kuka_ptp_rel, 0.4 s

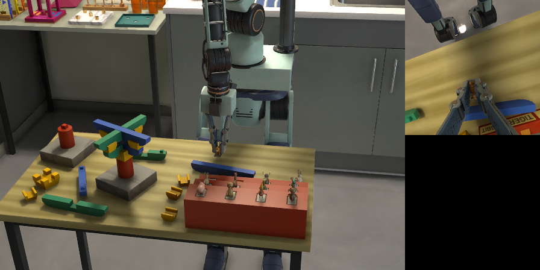R joints 24 28 20 134 -28 21 -155, 368 -33 45, 0 -1 -100, 8 100 -1, 12. Torso joints 344. Base. Camera 1847 224 927, -85 -18 -49, -19 98 -3

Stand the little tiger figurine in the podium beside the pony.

PTP_REL {A1 -9.94, A2 -2.55, A3 -3.99, A4 -3.18, A5 10.59, A6 4.05, A7 25.54}
GRIP(0.0)
